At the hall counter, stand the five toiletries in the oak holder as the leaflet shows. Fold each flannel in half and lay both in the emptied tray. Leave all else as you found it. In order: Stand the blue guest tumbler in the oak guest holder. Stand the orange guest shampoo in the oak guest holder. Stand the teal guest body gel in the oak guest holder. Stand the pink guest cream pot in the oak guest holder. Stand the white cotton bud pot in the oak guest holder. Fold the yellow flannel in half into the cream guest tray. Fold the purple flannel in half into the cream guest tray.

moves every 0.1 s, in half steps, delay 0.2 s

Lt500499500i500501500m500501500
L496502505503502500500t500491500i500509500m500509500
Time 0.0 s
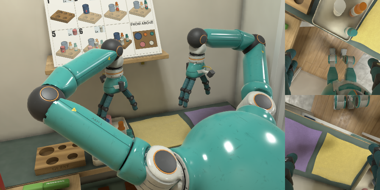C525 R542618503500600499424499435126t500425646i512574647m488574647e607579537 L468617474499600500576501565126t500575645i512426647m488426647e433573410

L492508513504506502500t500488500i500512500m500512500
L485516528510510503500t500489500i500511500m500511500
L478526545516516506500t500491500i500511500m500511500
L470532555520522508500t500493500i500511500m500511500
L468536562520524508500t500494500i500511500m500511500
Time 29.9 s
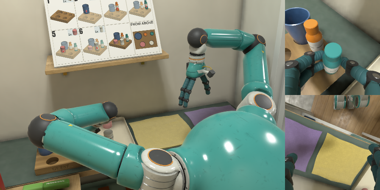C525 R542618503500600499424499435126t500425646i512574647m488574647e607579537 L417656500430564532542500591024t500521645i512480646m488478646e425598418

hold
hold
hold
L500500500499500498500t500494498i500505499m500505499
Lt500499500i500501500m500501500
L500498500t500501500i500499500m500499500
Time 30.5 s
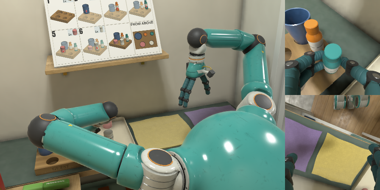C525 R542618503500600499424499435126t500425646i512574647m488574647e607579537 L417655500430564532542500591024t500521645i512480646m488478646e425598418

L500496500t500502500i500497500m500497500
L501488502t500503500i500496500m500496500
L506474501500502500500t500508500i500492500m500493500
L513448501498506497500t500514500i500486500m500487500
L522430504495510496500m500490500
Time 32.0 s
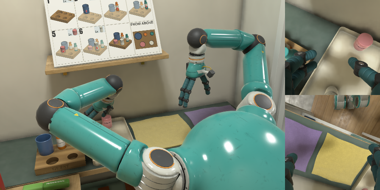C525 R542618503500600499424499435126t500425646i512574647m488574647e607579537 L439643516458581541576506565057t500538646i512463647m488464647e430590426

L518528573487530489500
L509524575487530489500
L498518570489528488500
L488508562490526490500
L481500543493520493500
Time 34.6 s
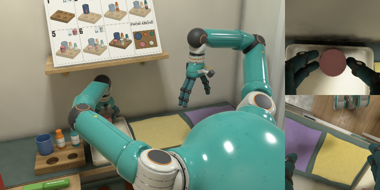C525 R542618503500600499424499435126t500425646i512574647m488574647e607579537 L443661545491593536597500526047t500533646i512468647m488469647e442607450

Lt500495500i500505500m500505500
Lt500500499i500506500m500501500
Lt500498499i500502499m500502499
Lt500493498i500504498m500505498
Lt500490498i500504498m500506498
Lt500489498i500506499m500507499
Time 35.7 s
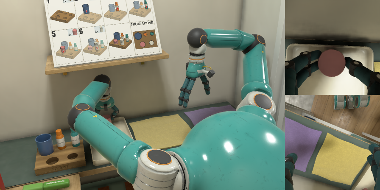C525 R542618503500600499424499435126t500425646i512574647m488574647e607579537 L443659544491593536597500526038t500528645i512473646m488472647e441606448

L487468402t500491497i500507498m500508498e444466410
L486470397t500490497i500508498m500509498
L486470397t500489497
L486470397
L482470395i500508498
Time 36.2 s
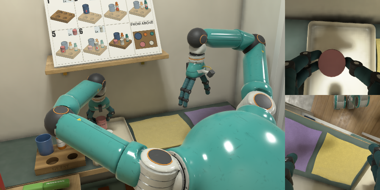C525 R542618503500600499424499435126t500425646i512574647m488574647e607579537 L440651521491593536597500526038t500528645i512473646m488472647e427598425

L478474396
L466480399
L453486406e491494401
L437496417498500501500e497496409
L425504428
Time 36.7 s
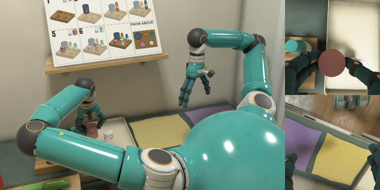C525 R542618503500600499424499435126t500425646i512574647m488574647e607579537 L434645496491593536597499526038t500528645i512473646m488472647e422596403

L412514445
L404524458
L405526467
L412524472
L437522481
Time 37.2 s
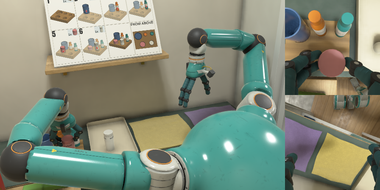C525 R542618503500600499424499435126t500425646i512574647m488574647e607579537 L413647478491593536597499526038t500528645i512473646m488472647e421598383

L465518488
L487510495
hold
hold
L500500500
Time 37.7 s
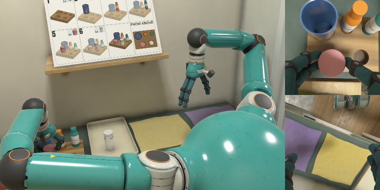C525 R542618503500600499424499435126t500425646i512574647m488574647e607579537 L398653473492593535597499526038t500528645i512473646m488472647e421600380

L500504500
L501510502
L501512502
L500512500
L500510500
L500510500
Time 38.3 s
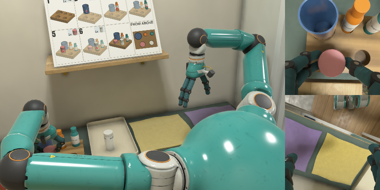C525 R542618503500600499424499435126t500425646i512574647m488574647e607579537 L398655474491593535597499526038t500528645i512473646m488472647e421601380

L502510499
L502512499
L500512500
L500512500
L500510500
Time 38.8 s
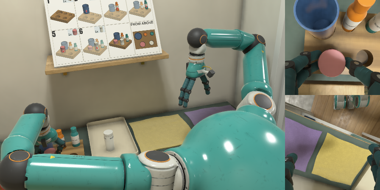C525 R542618503500600499424499435126t500425646i512574647m488574647e607579537 L398658473491593535597499526038t500528645i512473646m488472647e421602380

L500510500
L500510500e501494502
L500512500
L500510500
L500514497
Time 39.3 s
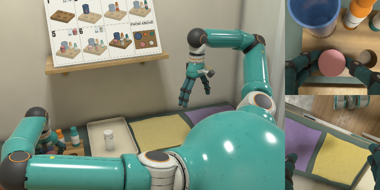C525 R542618503500600499424499435126t500425646i512574647m488574647e607579537 L398661473491593535597499526038t500528645i512473646m488472647e421602380

L500500500
hold
hold
Lm500510497
hold
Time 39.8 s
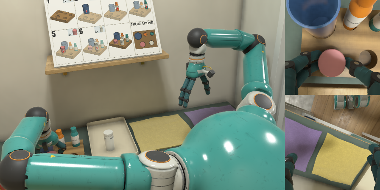C525 R542618503500600499424499435126t500425646i512574647m488574647e607579537 L398661474491593535597499526038t500528645i512473646m488472647e421602381

hold
L499500498t500494499i500505499m500506499
Lt500499500i500501500m500501500
Lt500501500i500499500m500499500
Lt500502500i500497500m500497500
L500500500t500503500i500496500m500496500
Lt500506500i500493500m500494500
Lt500506500
Lt500504500
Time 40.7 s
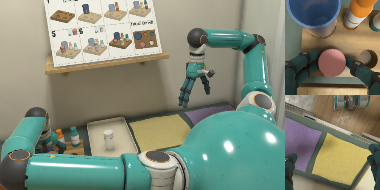C525 R542618503500600499424499435126t500425646i512574647m488574647e607579537 L398661473491593535597499526043t500531645i512470647m488470646e421602380

hold
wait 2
L500498500
L500492500
L500482500
L500462500
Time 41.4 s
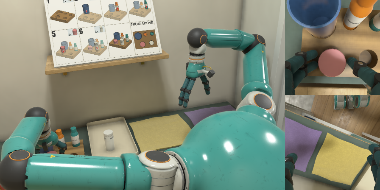C525 R542618503500600499424499435126t500425646i512574647m488574647e607579537 L398661473491593535597499526053t500536645i512465647m488465646e421601380

L503434500
L517420507497506500500
L544430520496518501500
L569452535493528500500
L586480542493532500500e499486547
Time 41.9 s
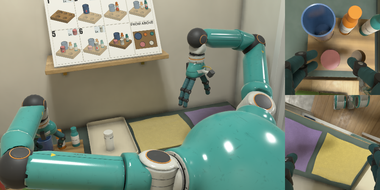C525 R542618503500600499424499435126t500425646i512574647m488574647e607579537 L401646475492593535597500522054t500536645i512465647m488465646e421598383

L591500546493534500500e500488552
L593506545491536501500
L593506545491536501500
L594508546493536500500
L591508546493536500500
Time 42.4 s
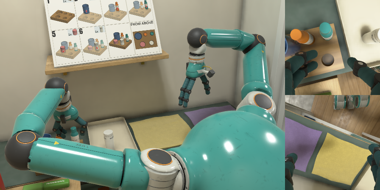C525 R542618503500600499424499435126t500425646i512574647m488574647e607579537 L425642486502596529600501491054t500536645i512465647m488465646e421595398

L587506544493534500500e514492571
L575504537493530500500
L556502527496522501500
L532502514497512500500
L512500506
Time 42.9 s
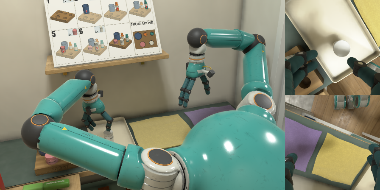C525 R542618503500600499424499435126t500425646i512574647m488574647e607579537 L447644497508598521593500463054t500536645i512465647m488465646e424594413

hold
L500500500
hold
L500504500t500499500i500501500m500501500
L501510502t500495500i500504500m500504500
L501520502t500499500i500501500m500501500
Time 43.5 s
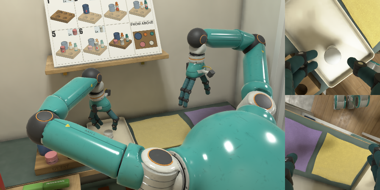C525 R542618503500600499424499435126t500425646i512574647m488574647e607579537 L451644499509598519591500458054t500536645i512465647m488465646e425595416

L501534502t500495499i500504499m500504499
L498538501t500501500i500499500m500499500
L500530500i500499500m500499500
L500520500
hold
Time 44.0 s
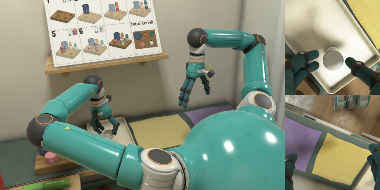C525 R542618503500600499424499435126t500425646i512574647m488574647e607579537 L451651499509598519591500458048t500533645i512468646m488468646e424597417

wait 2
Lt500495500i500505500m500504500
hold
Lt500495500m500504500
Lt500495500i500505500m500504500
Lt500495500i500505500m500504500
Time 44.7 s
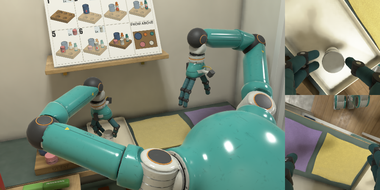C525 R542618503500600499424499435126t500425646i512574647m488574647e607579537 L451653499509598519591500458044t500531645i512469646m488469646e424599417

Lt500495500i500505500m500504500
Lt500495500i500505500m500504500
Lt500499500i500500501m500504500
Li500501500m500499500
Lt500495499i500503499m500502500
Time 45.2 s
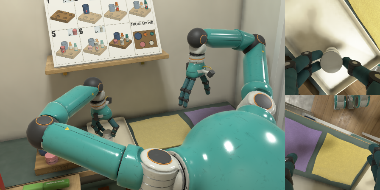C525 R542618503500600499424499435126t500425646i512574647m488574647e607579537 L451653499509598519591500458033t500525646i512475647m488474646e424599417

Lt500490497i500507498m500505499
Lt500489497i500508498m500507499
L500496500t500489497i500509498m500508498
L497486500
L487472492m500508498
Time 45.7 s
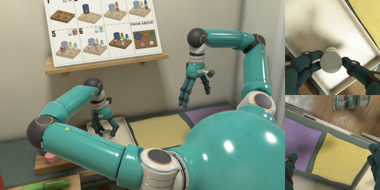C525 R542618503500600499424499435126t500425646i512574647m488574647e607579537 L451653499509598519591500458031t500524645i512475647m488474647e424599417

L463460479t500490497
L442456467
L429462459i500510498m500509498e493488451
L420476456t500489497e493492449
L416490454e493498449
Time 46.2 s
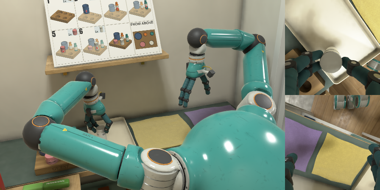C525 R542618503500600499424499435126t500425646i512574647m488574647e607579537 L444645495509598519591500458031t500523645i512475647m488474647e423596411

L418500453
L422506455
L436510465
L458514478
L477512489
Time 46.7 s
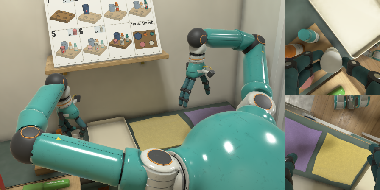C525 R542618503500600499424499435126t500425646i512574647m488574647e607579537 L422642483510598519591499458031t500524646i512476647m488475647e421597398

hold
hold
hold
hold
hold
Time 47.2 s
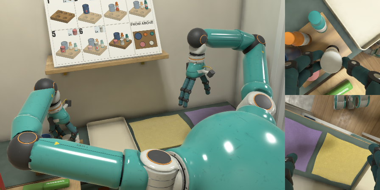C525 R542618503500600499424499435126t500425646i512574647m488574647e607579537 L416644479510598519591499458031t500524646i512476647m488475647e421598395

L501504502
L504508502
L504512502
L501512502
L501512502
L500512500
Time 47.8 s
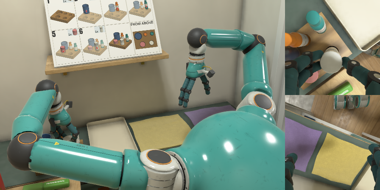C525 R542618503500600499424499435126t500425646i512574647m488574647e607579537 L416646480509598519591499458031t500524646i512476647m488475647e421598395

L500510500
L500510500
L500510500
L500512500
L500512500
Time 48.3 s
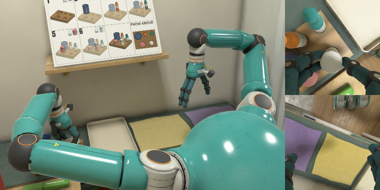C525 R542618503500600499424499435126t500425646i512574647m488574647e607579537 L416649480510598519591499458031t500524646i512476647m488475647e420599395

L500512500
L500510500
L500510500
L500512500
L500500500
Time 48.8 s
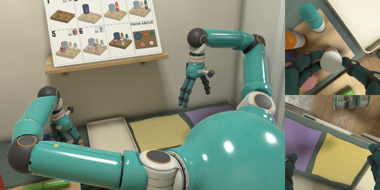C525 R542618503500600499424499435126t500425646i512574647m488574647e607579537 L416652480510598519591499458031t500524646i512476647m488475646e420601395

hold
hold
hold
hold
hold
R498502501t500501500i500499500m500499500 L499500498t500490497i500508497m500507498
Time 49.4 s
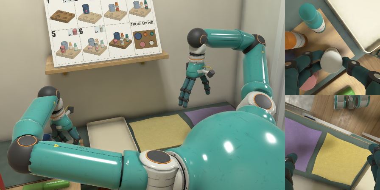C525 R542618503500600499424499435126t500425646i512574647m488574647e607579537 L417652480509598519591499458031t500524646i512476647m488475646e420601395

R497504500t500510500i500490500m500490500 Lt500495499i500504499m500503499
R494506499500502500500t500512500i500488500m500488500 L500498500t500501500i500499500m500499500
R493508500500504500500t500511500i500489500m500489500 L500496500t500502500i500498500m500498500
R491512501502504499500t500508499i500490499m500490499 L500488500t500503500i500497500m500497500
R488516501502504499500t500506500i500489500m500489500 L503474500t500504500i500496500m500496500
R486520500502506499500t500506500i500489500m500489500 L512454504503494500500t500507500i500494500m500494500
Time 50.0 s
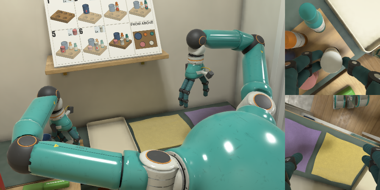C525 R541619503500600499423499437108t500436646i512562647m488562647e606579537 L416652480510598519591499458034t500526646i512474647m488474647e420601395

R484524502502508499500t500506500i500488500m500488500 L529442509507482503500m500496500
R481526501503508500500t500507500i500489500m500489500 L555460522514460502500m500498500
R481528501503508500500t500508500i500489500m500489500 L577490539520440501500
R480530502501510502500t500508500i500488500m500488500 L578514558522430489500e503492518
R480530502500510500500t500509500i500488500m500488500 L565526571522424479500
